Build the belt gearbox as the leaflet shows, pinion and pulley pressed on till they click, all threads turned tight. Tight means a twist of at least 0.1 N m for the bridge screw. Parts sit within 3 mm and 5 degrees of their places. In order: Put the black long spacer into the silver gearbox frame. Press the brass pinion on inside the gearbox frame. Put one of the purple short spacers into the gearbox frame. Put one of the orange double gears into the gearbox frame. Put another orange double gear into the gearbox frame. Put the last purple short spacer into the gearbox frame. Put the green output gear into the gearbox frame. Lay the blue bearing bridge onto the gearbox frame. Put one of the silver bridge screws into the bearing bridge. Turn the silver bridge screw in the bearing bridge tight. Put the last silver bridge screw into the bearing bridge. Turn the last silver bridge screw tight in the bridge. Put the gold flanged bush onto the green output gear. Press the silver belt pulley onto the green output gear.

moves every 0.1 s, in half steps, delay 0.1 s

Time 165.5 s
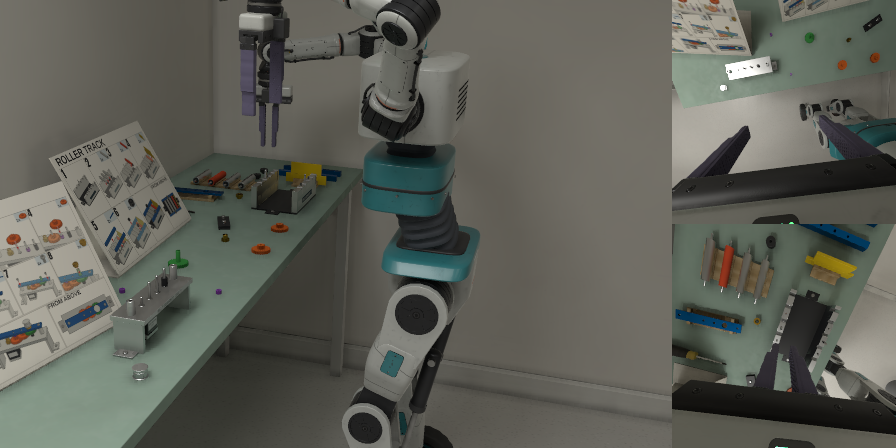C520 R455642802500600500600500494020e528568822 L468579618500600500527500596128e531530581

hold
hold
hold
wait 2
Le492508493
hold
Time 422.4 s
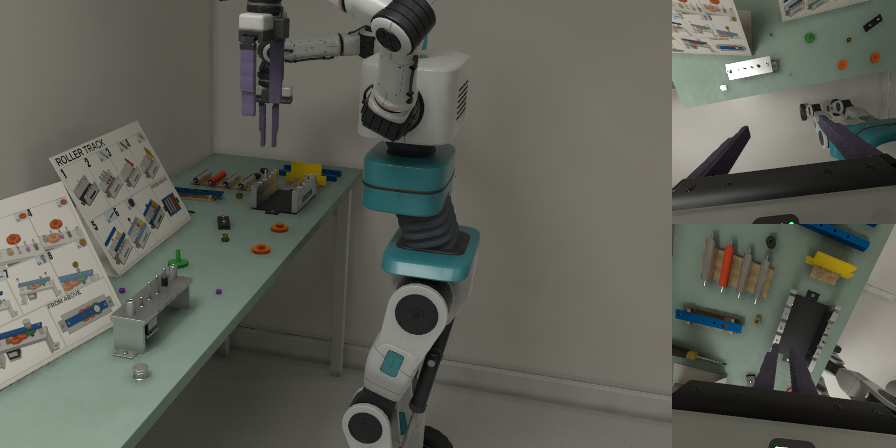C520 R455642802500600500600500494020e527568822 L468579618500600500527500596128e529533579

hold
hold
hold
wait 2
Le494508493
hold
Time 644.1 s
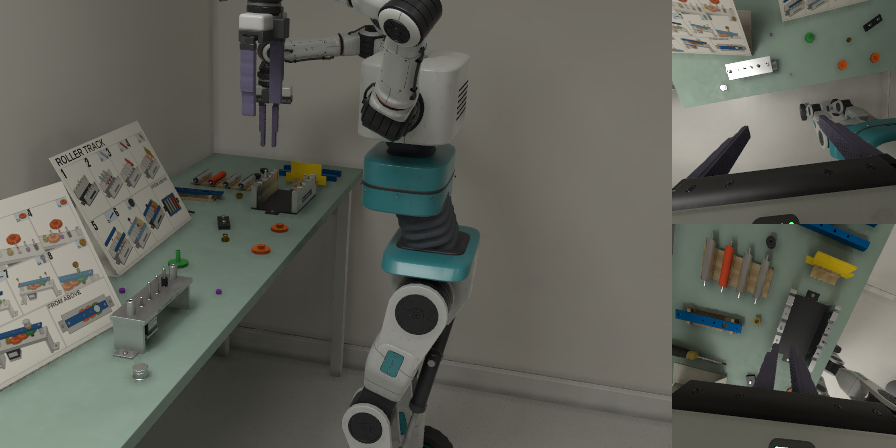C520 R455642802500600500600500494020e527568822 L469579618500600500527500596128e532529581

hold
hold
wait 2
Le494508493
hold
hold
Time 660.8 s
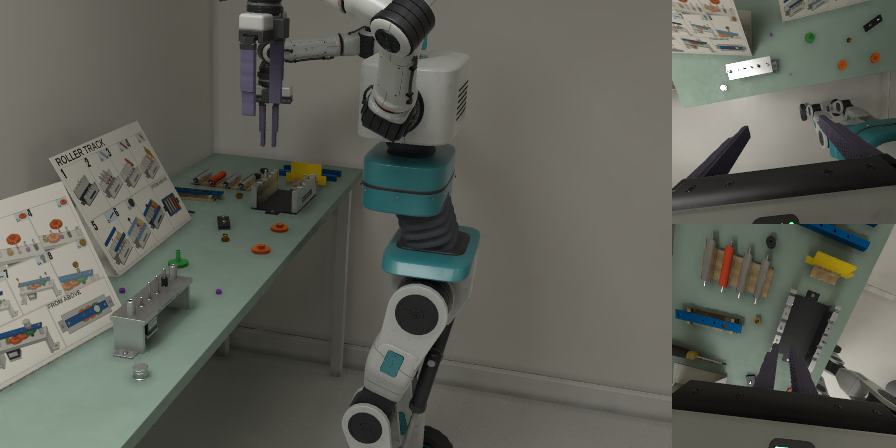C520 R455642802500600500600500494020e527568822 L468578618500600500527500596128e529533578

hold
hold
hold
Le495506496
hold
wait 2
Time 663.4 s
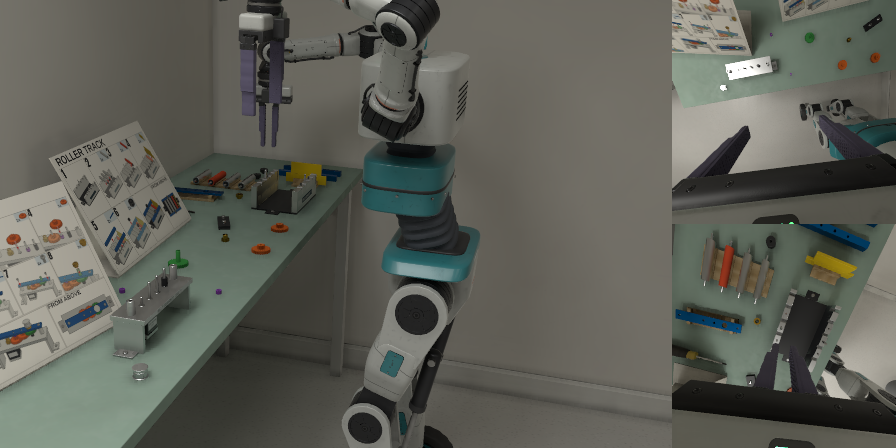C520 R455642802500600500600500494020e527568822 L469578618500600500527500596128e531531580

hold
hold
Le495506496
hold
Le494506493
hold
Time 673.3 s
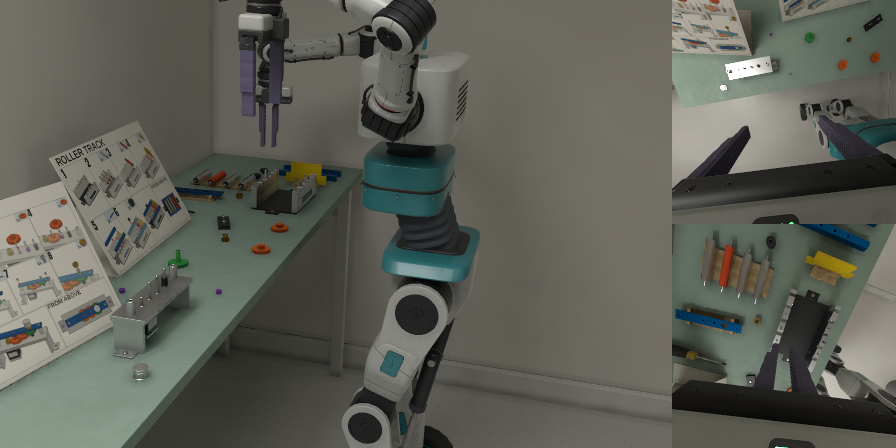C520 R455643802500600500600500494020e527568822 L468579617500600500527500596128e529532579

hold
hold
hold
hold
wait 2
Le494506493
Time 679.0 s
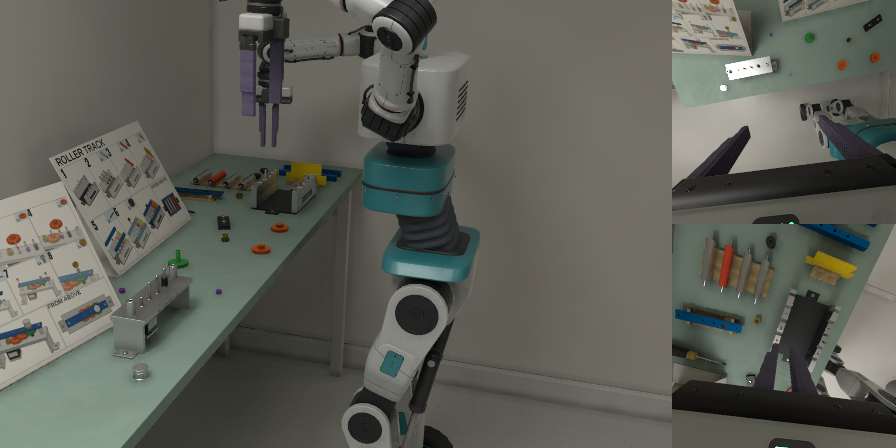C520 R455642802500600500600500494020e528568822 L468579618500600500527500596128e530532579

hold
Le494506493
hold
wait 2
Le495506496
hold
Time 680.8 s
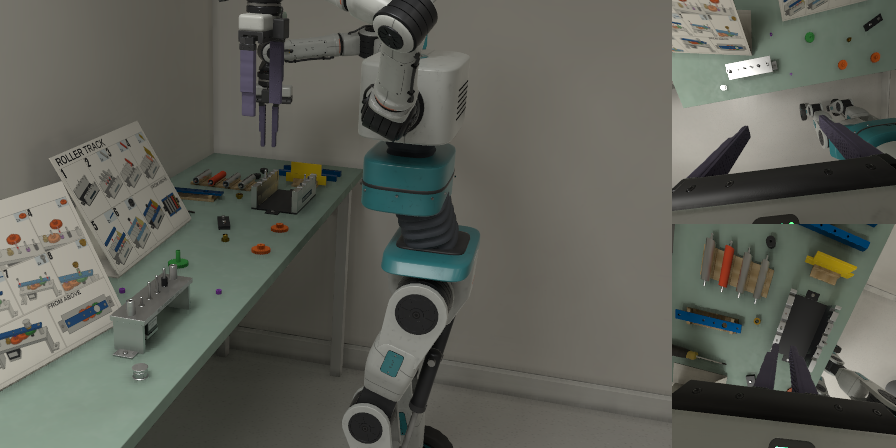C520 R455643802500600500600500494020e527568822 L469579617500600500527500596128e531531580

hold
hold
hold
hold
Le494508493
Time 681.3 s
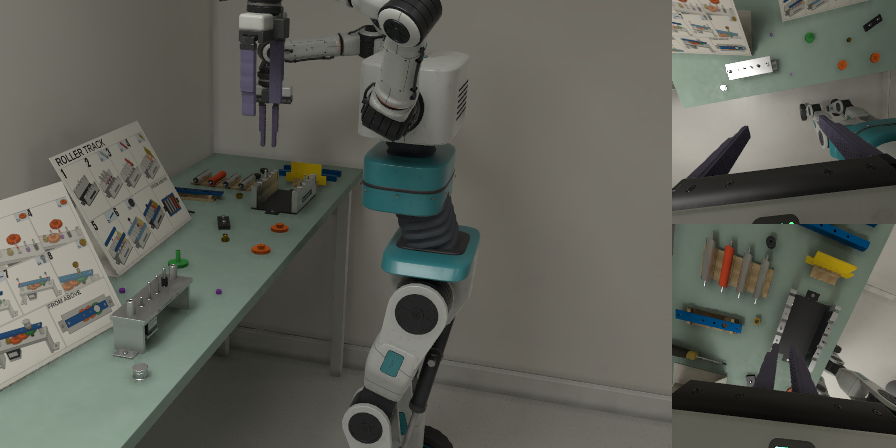C520 R455642802500600500600500494020e527568822 L469579618500600500527500596128e532529581

hold
hold
hold
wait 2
Le494508493
hold
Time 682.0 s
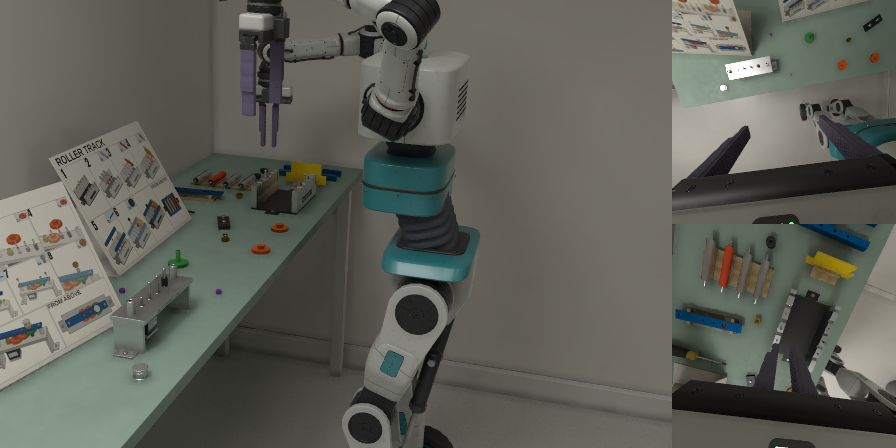C520 R455642802500600500600500494020e528568822 L468579618500600500527500596128e531530580

hold
hold
hold
Le495504496
hold
Le494506493
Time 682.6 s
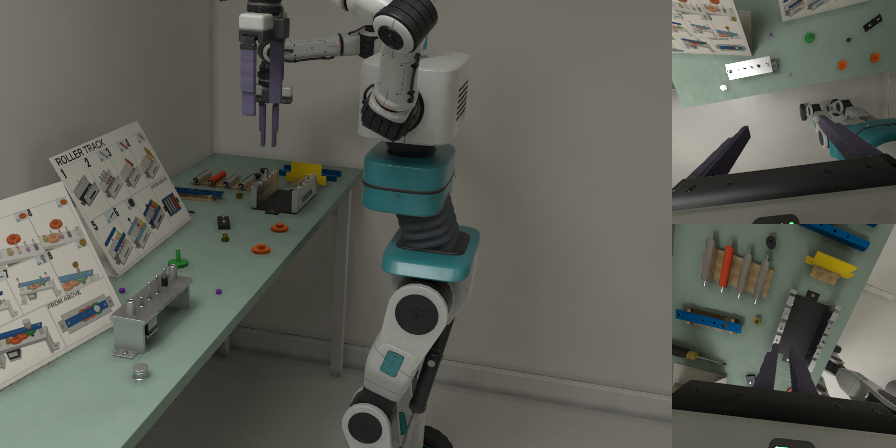C520 R455642802500600500600500494020e528568822 L468579618500600500527500596128e530532579

hold
hold
hold
hold
Le495506496
hold
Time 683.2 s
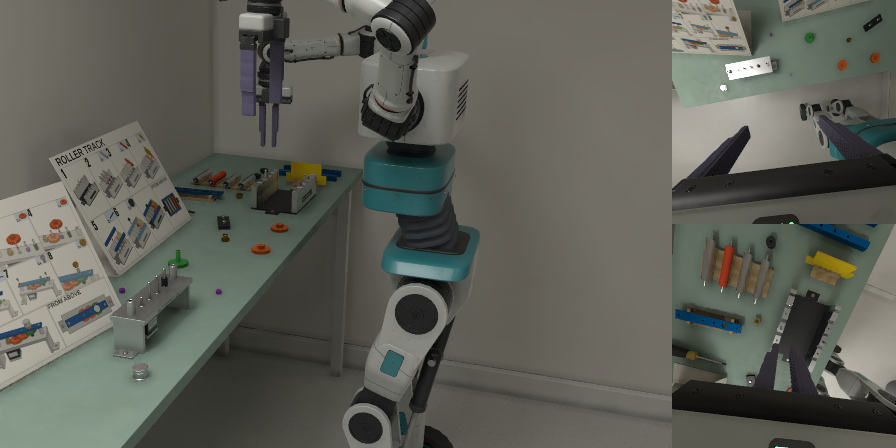C520 R455642802500600500600500494020e527568822 L469579618500600500527500596128e529532578

hold
hold
hold
Le495506496
hold
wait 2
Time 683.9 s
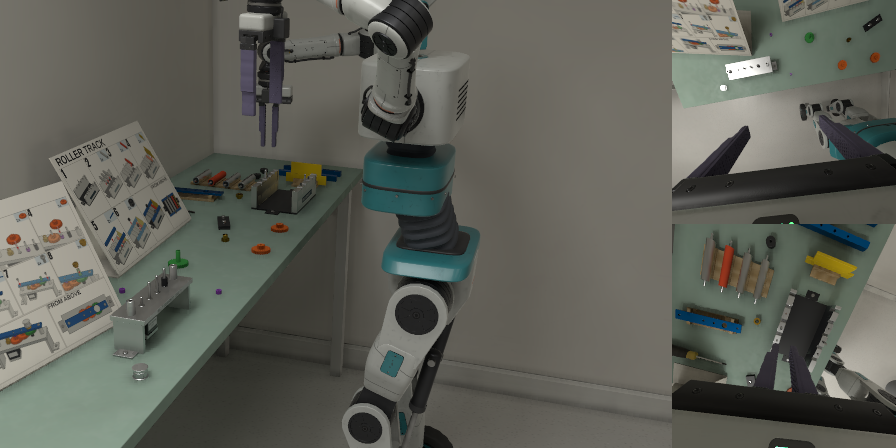C520 R455642802500600500600500494020e528568822 L468579618500600500527500596128e528534577

hold
hold
Le513484511
Le525470525
Le523474524
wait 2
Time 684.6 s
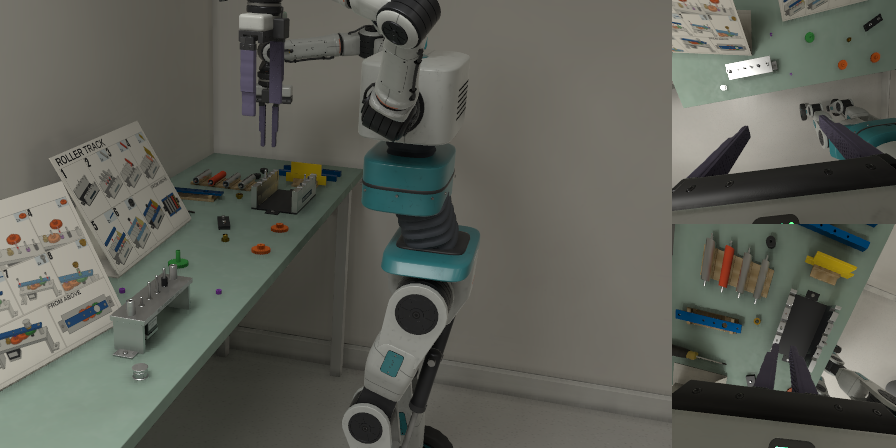C520 R455643802500600500600500494020e527568822 L469579618500600500527500596128e532530581

hold
hold
hold
Le494508493
hold
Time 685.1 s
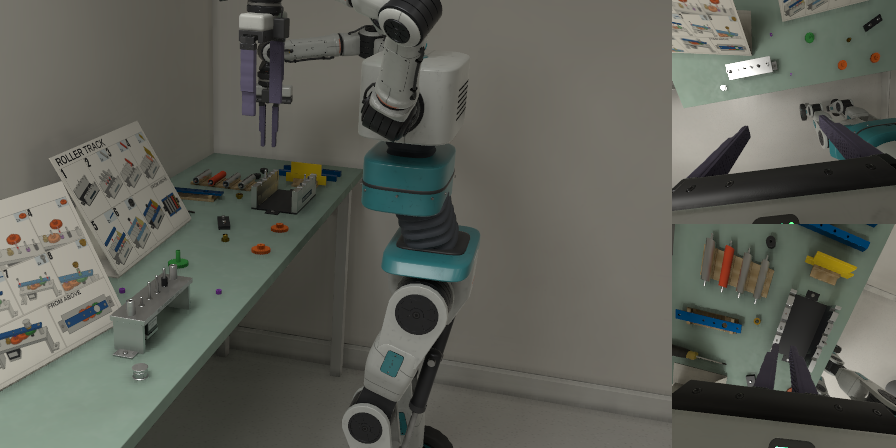C520 R455642802500600500600500494020e527568822 L469578618500600500527500596128e532529581

hold
hold
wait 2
Le492506493
hold
hold
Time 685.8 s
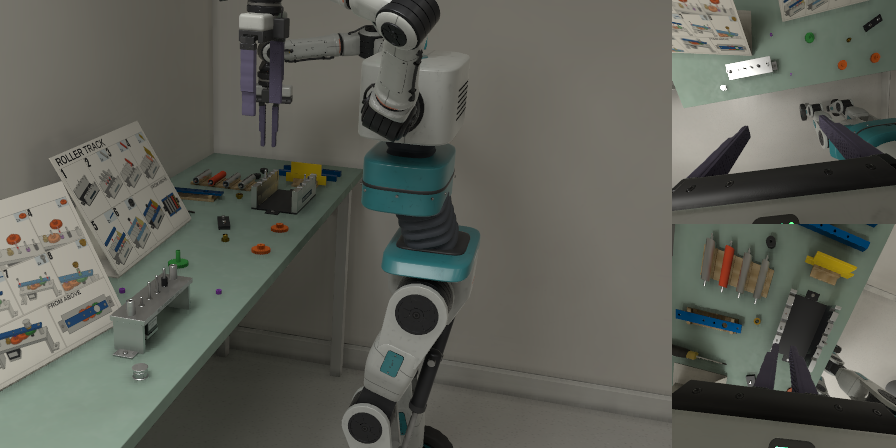C520 R455642802500600500600500494020e527568822 L469578618500600500527500596128e531531580

hold
hold
Le495506496
hold
Le493508495
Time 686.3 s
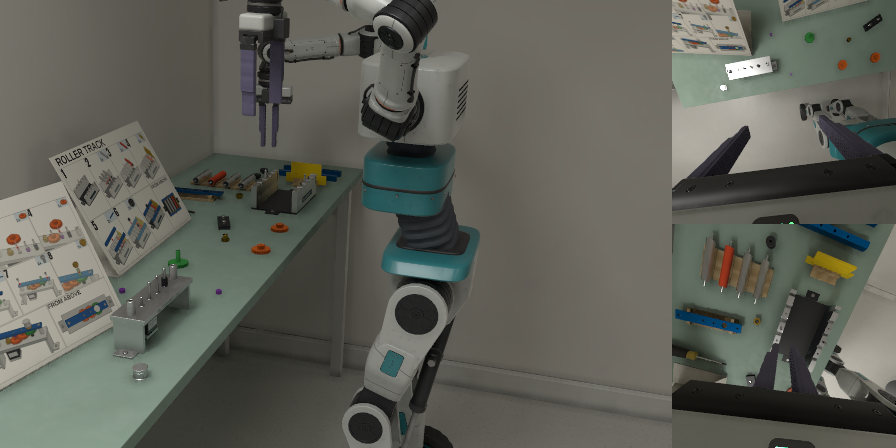C520 R455643802500600500600500494020e527568822 L468579618500600500527500596128e530532579

hold
hold
hold
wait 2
Le494506493
hold
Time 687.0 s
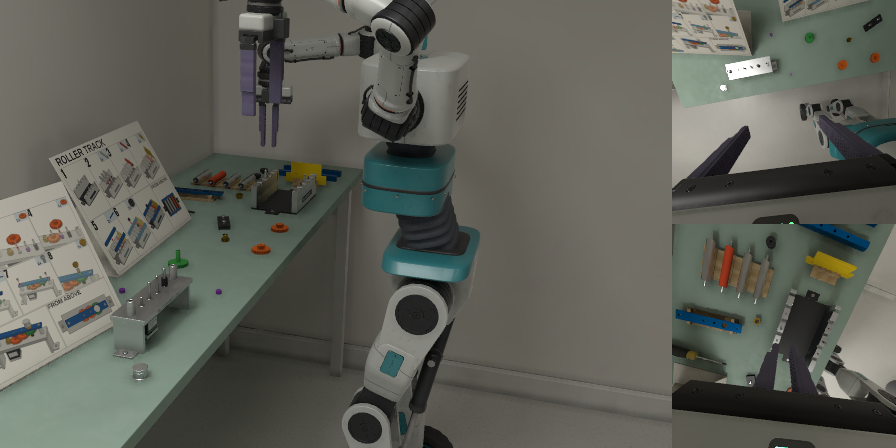C520 R455642802500600500600500494020e528568822 L468579618500600500527500596128e529533579

hold
hold
hold
hold
Le495506496
hold
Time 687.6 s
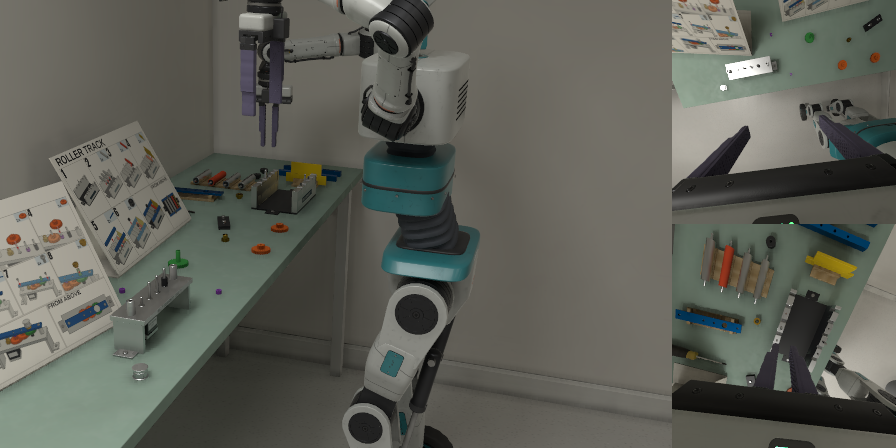C520 R455642802500600500600500494020e527568822 L469579618500600500527500596128e528533578

hold
hold
hold
Le512484513
Le525470525
Le525472525
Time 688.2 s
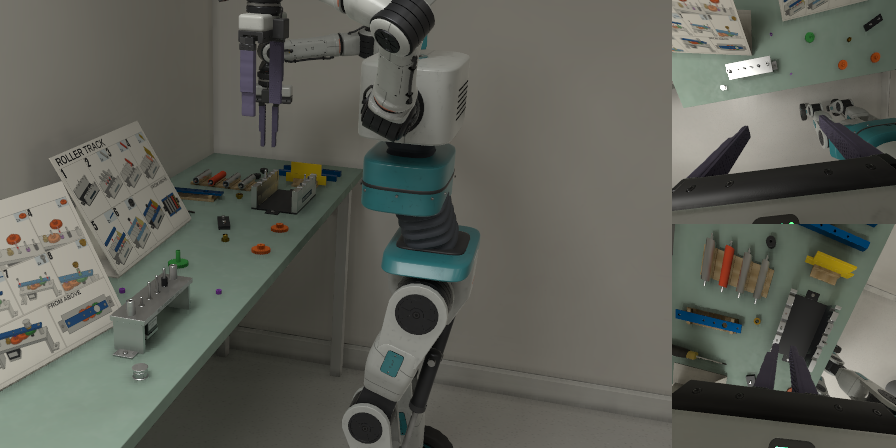C520 R455642802500600500600500494020e527568822 L468579617500600500527500596128e529533578

hold
hold
hold
hold
hold
Le494508493
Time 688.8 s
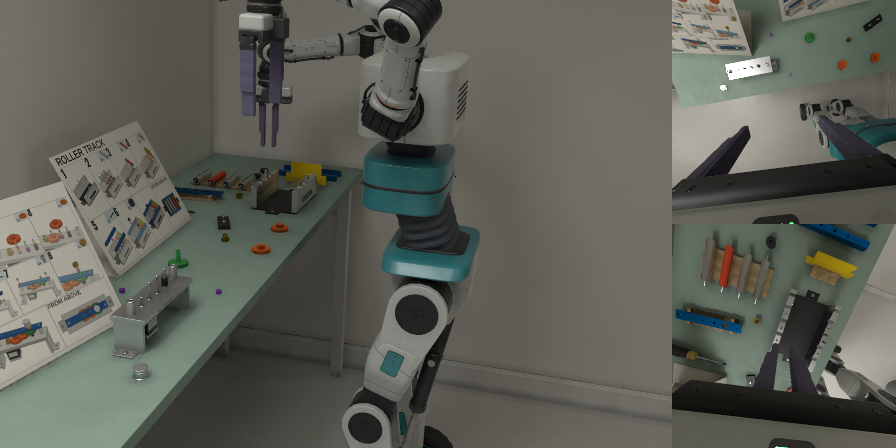C520 R455642802500600500600500494020e527568822 L468579617500600500527500596128e532529581

hold
hold
hold
hold
hold
Le494506493
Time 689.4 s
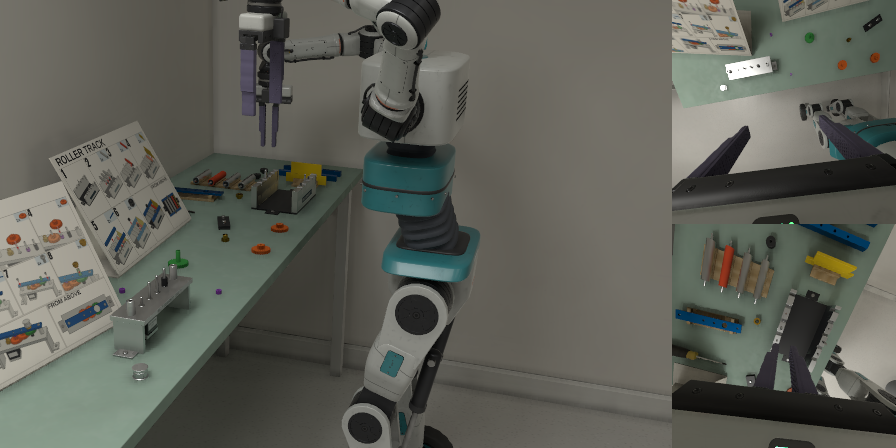C520 R455642802500600500600500494020e528568822 L468579618500600500527500596128e531530581

hold
hold
hold
hold
Le495506496
hold
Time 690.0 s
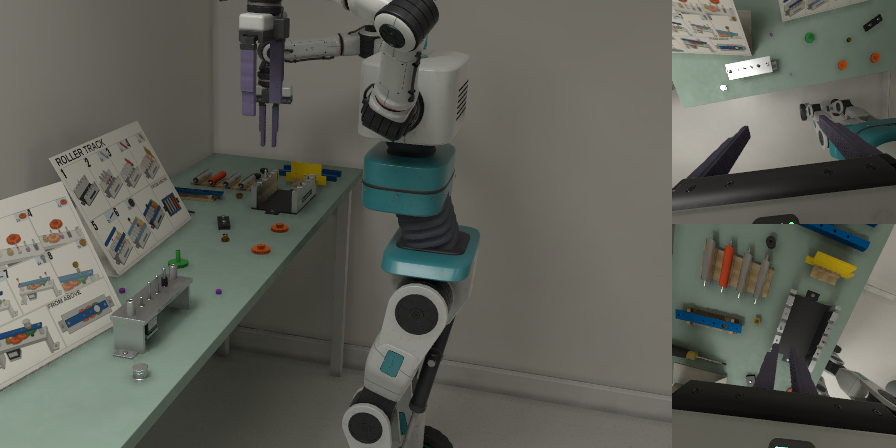C520 R455642802500600500600500494020e527568822 L469579618500600500527500596128e530531580

Le494508493
hold
hold
hold
hold
Le495506496
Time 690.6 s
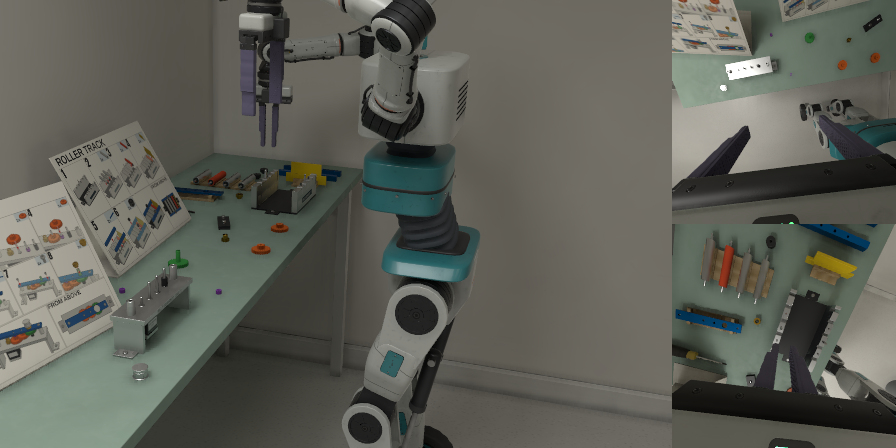C520 R455642802500600500600500494020e528568822 L468579618500600500527500596128e529533579

hold
hold
hold
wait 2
Le494506493
hold
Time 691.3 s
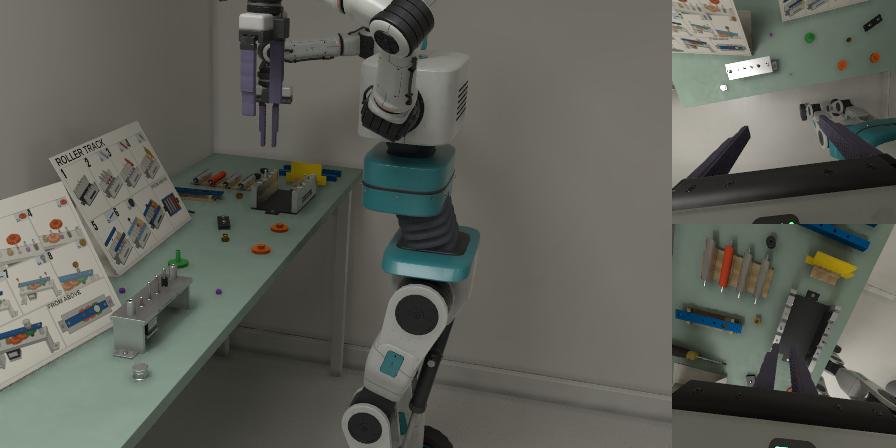C520 R455642802500600500600500494020e528568822 L469579618500600500527500596128e529533578

hold
hold
hold
hold
Le511486511
Le523472524
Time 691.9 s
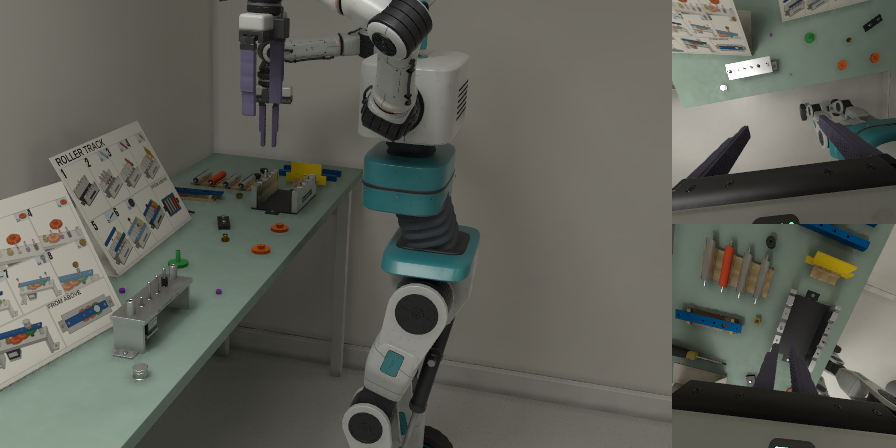C520 R455642802500600500600500494020e527568822 L468579618500600500527500596128e528534577

Le525472525
hold
hold
hold
hold
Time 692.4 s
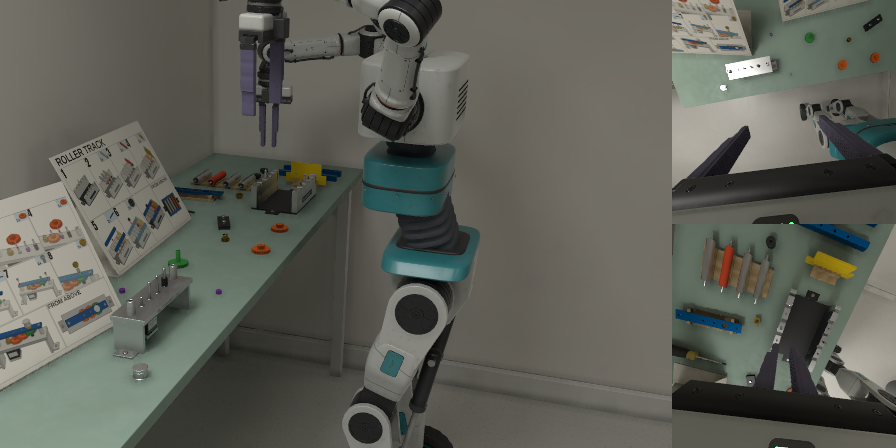C520 R455642802500600500600500494020e527568822 L468579617500600500527500596128e532529581

hold
Le494508493
hold
hold
hold
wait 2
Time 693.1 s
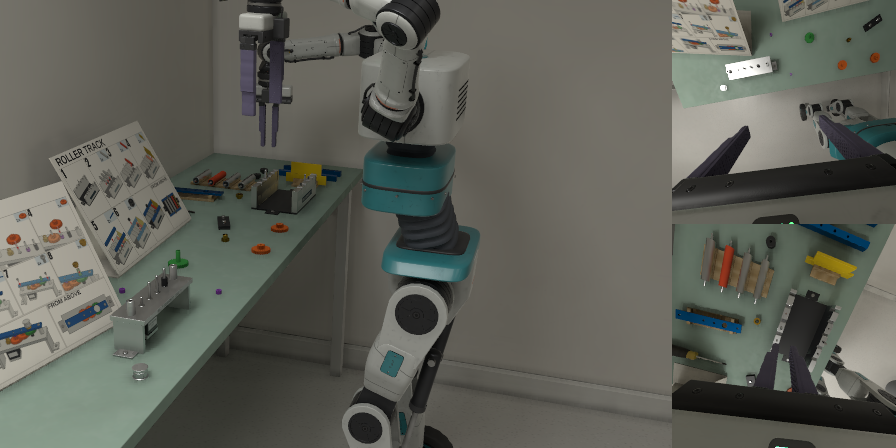C520 R455642802500600500600500494020e527568822 L469579618500600500527500596128e531530580

Le495506496
hold
hold
hold
hold
Le492508493
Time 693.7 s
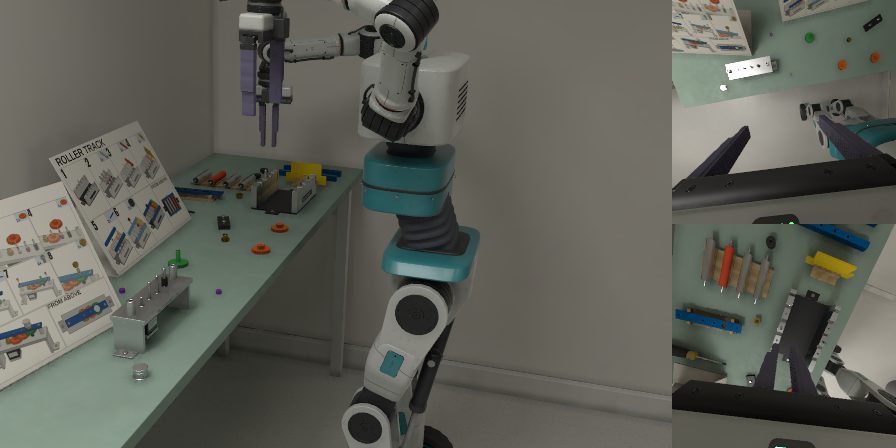C520 R455642802500600500600500494020e528568822 L469579618500600500527500596128e530531580

hold
hold
hold
hold
Le495506496
hold
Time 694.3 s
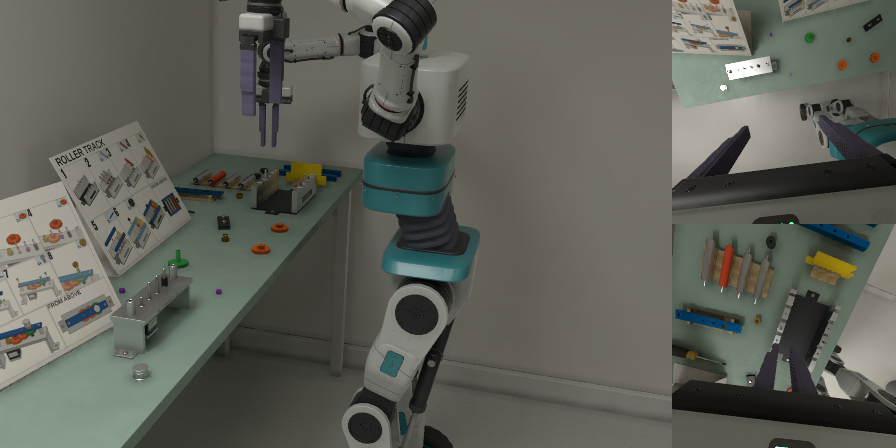C520 R455642802500600500600500494020e528568822 L469579618500600500527500596128e530532579

Le494506493
hold
hold
hold
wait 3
Le495506496
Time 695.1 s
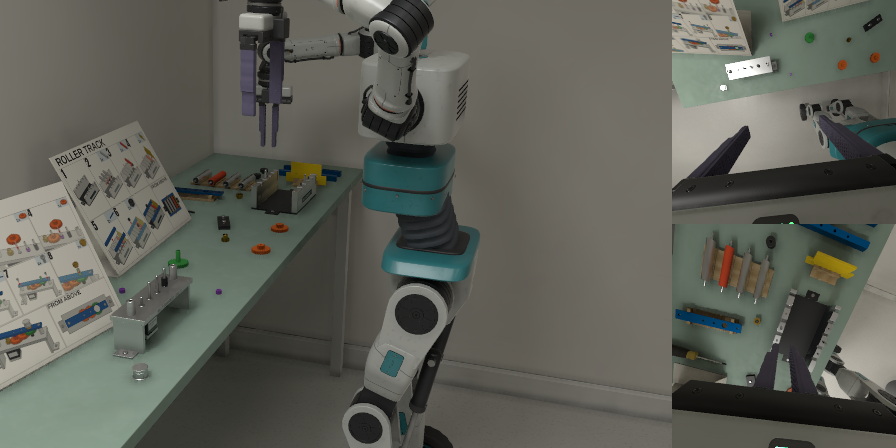C520 R455642802500600500600500494020e527568822 L469579618500600500527500596128e528533578

hold
hold
hold
hold
Le505494504
Le516480515
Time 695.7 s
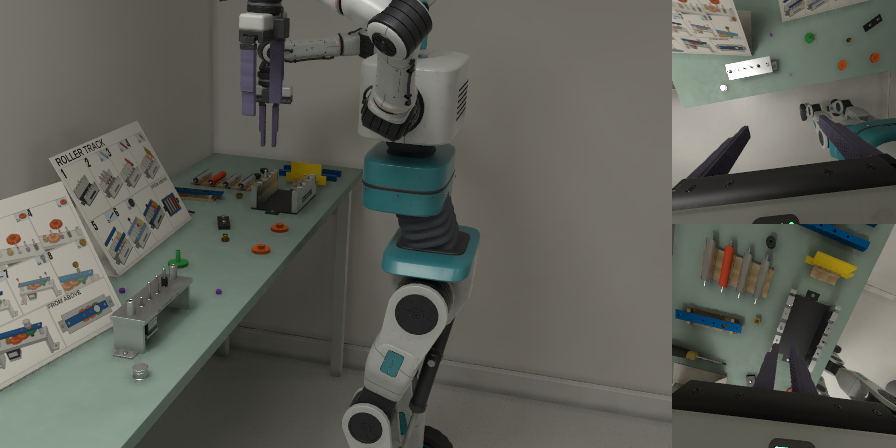C520 R455642802500600500600500494020e527568822 L468579618500600500527500596128e528534577

Le525472525
Le522476521
hold
hold
hold
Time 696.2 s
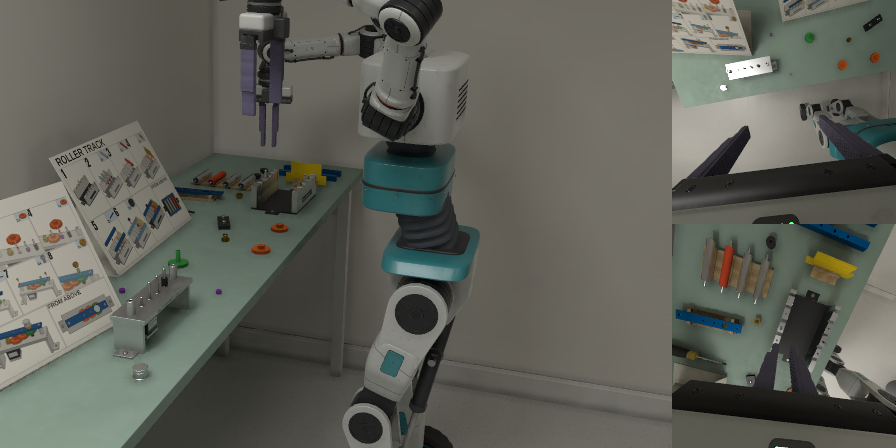C520 R455642802500600500600500494020e527568822 L469578618500600500527500596128e532529582

hold
Le495506496
hold
hold
hold
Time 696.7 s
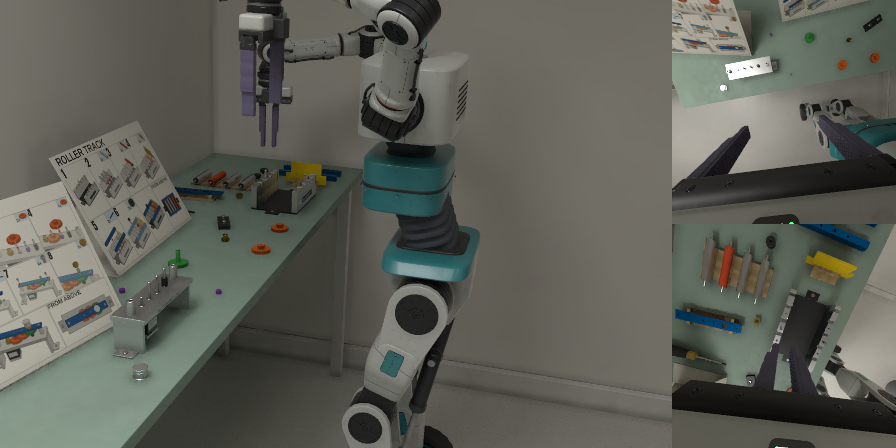C520 R455642802500600500600500494020e528568822 L468579617500600500527500596128e531530581

hold
Le496506494
hold
Le492508493
hold
hold
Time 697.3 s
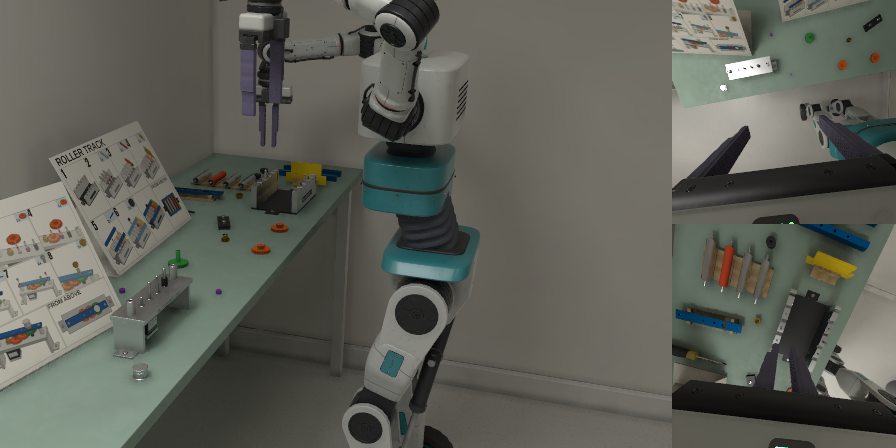C520 R455642802500600500600500494020e527568822 L469578618500600500527500596128e530531580

hold
hold
hold
Le494508493
hold
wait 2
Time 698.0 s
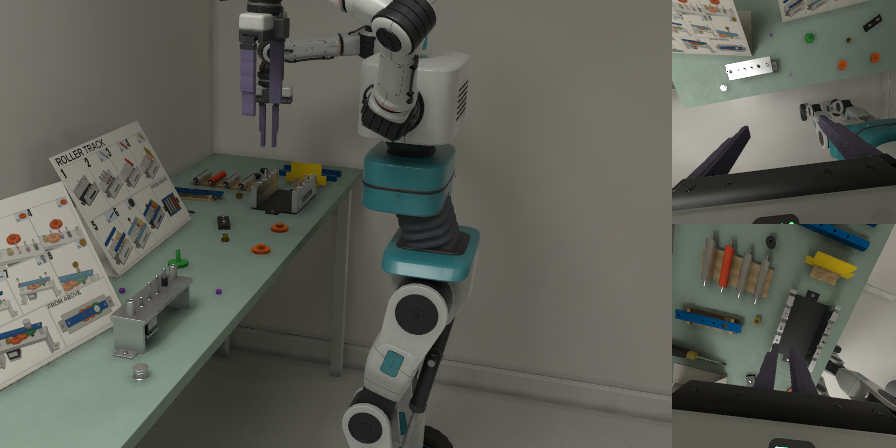C520 R455642802500600500600500494020e527568822 L468579618500600500527500596128e529532579

hold
hold
Le493508495
hold
hold
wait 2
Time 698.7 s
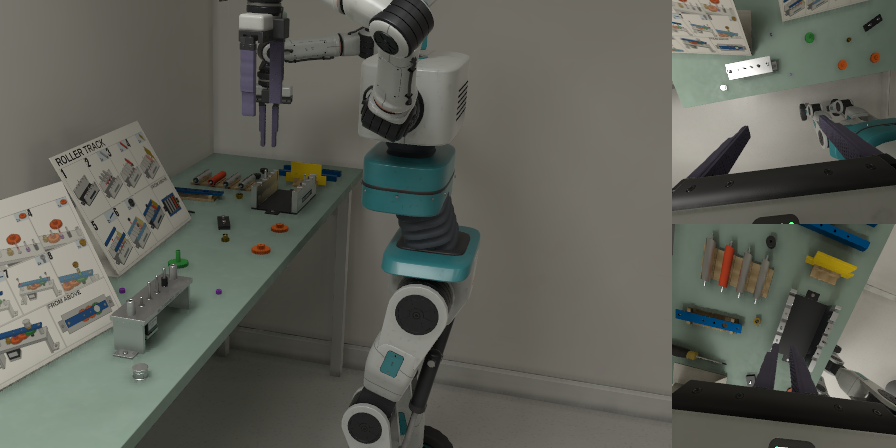C520 R455642802500600500600500494020e527568822 L469579618500600500527500596128e528534578

hold
Le493504495
hold
hold
hold
hold
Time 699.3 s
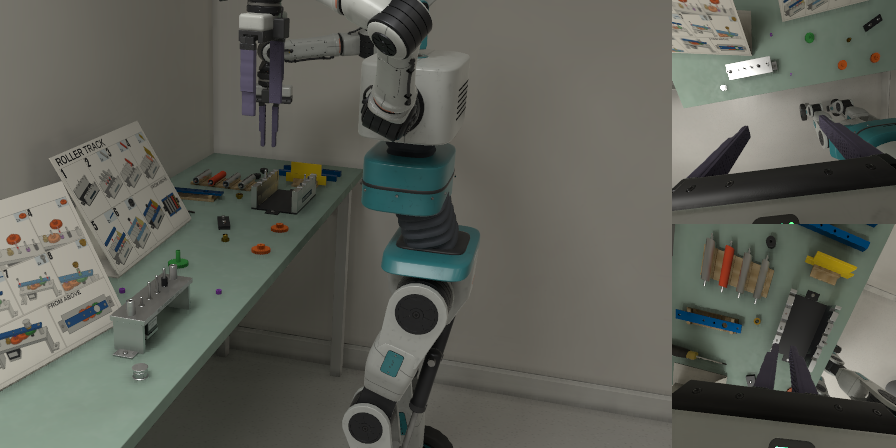C520 R455642802500600500600500494020e527568822 L468579618500600500527500596128e528534577

hold
Le510490508
Le522476521
Le525472525
hold
hold
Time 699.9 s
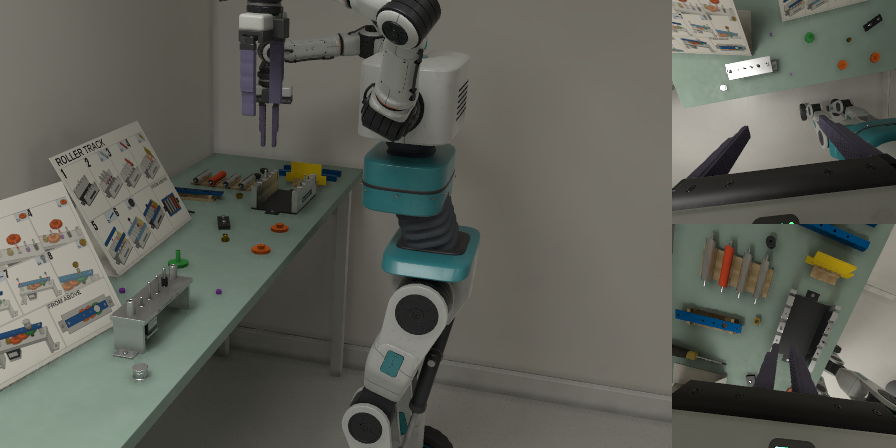C520 R455642802500600500600500494020e527568822 L469578618500600500527500596128e531530581

hold
hold
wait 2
Le496506494
hold
hold
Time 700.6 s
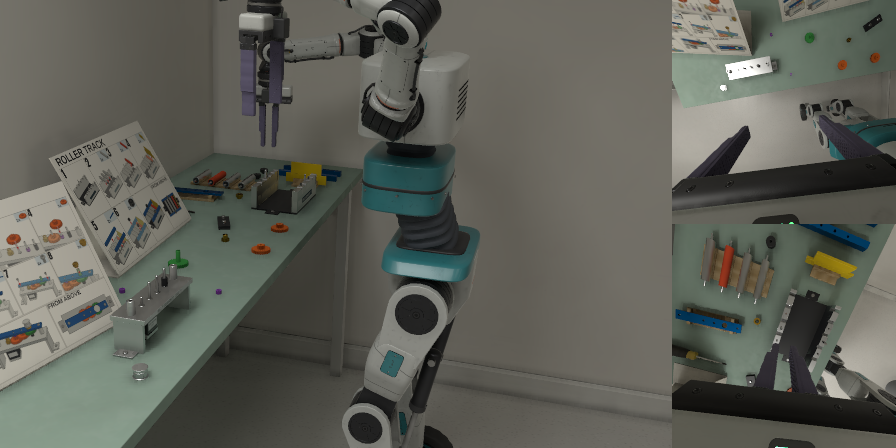C520 R455642802500600500600500494020e527568822 L468579618500600500527500596128e531530581

hold
hold
Le494506493
hold
hold
hold
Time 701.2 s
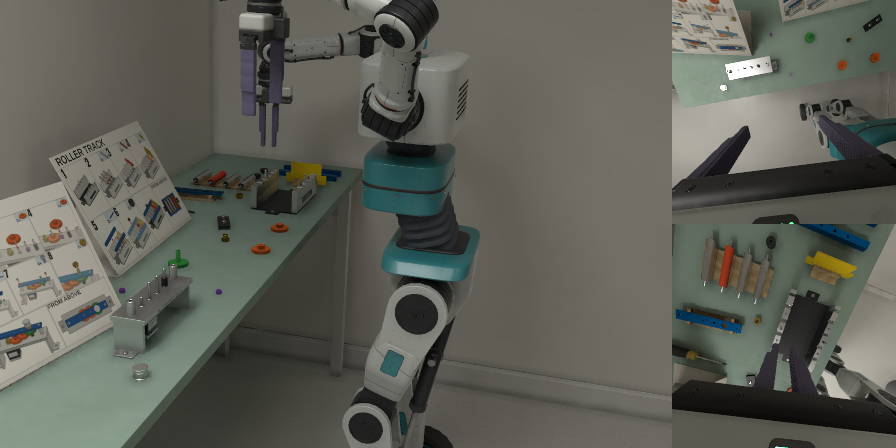C520 R455642802500600500600500494020e527568822 L469579617500600500527500596128e530531580

hold
Le495506496
hold
Le493508495
hold
hold
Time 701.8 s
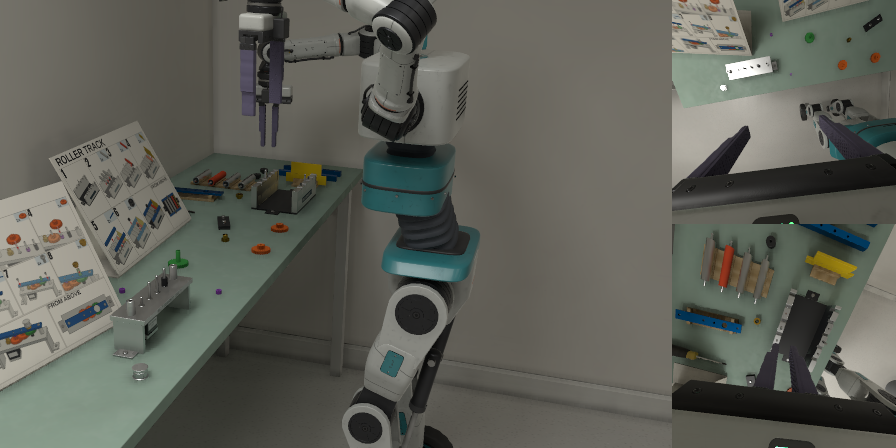C520 R455642802500600500600500494020e527568822 L468579618500600500527500596128e529532579

hold
hold
hold
Le494506493
hold
hold
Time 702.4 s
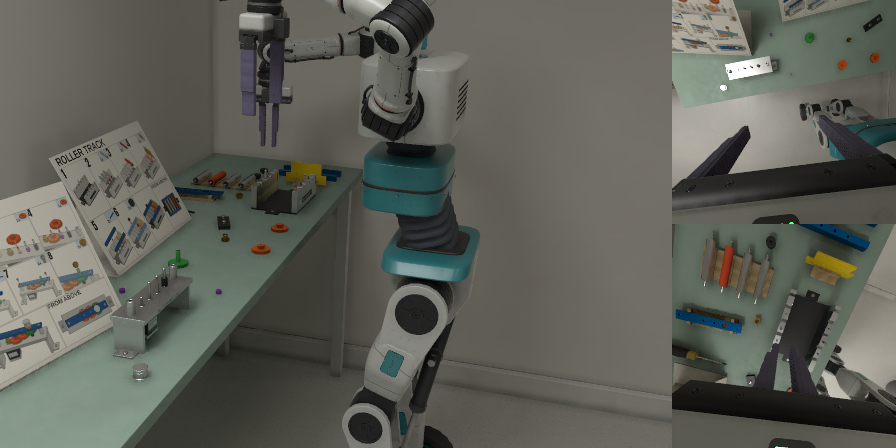C520 R455642802500600500600500494020e528568822 L469579618500600500527500596128e529533578

hold
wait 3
Le495506496
hold
hold
hold
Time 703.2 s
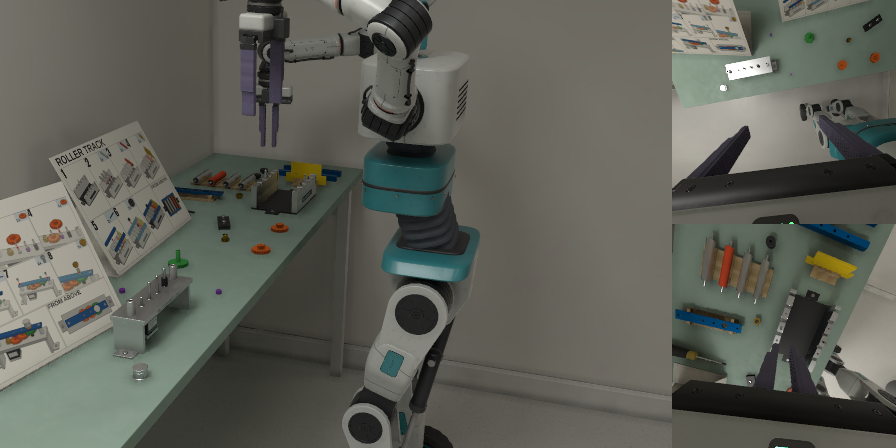C520 R455642802500600500600500494020e527568822 L468579618500600500527500596128e528534577

hold
hold
Le514482514
Le527468525
Le523474524
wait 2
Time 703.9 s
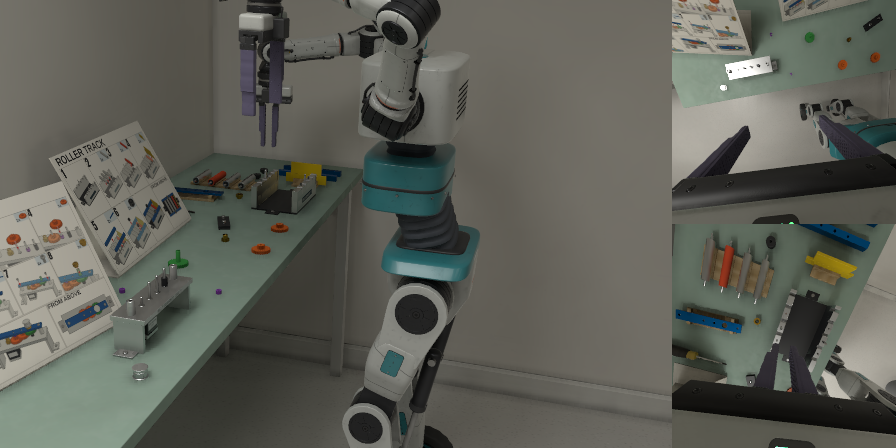C520 R455642802500600500600500494020e527568822 L469579618500600500527500596128e532530581

hold
hold
hold
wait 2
Le494508493
hold
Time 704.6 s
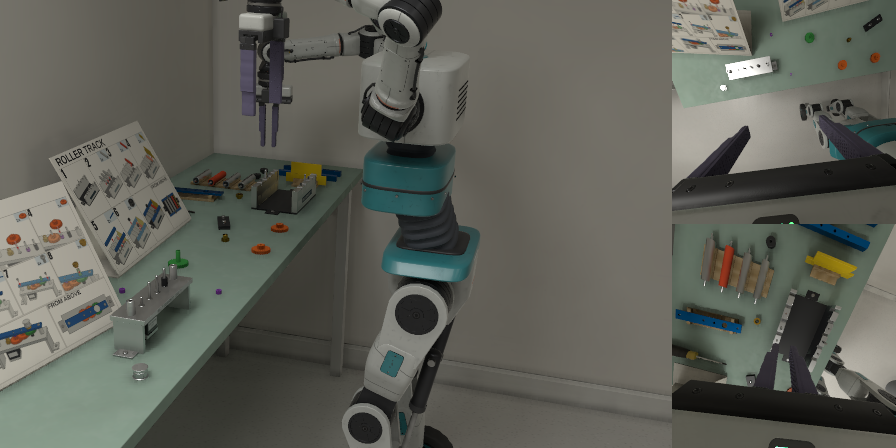C520 R455642802500600500600500494020e527568822 L468579618500600500527500596128e532529581

hold
hold
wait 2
Le494506493
hold
hold
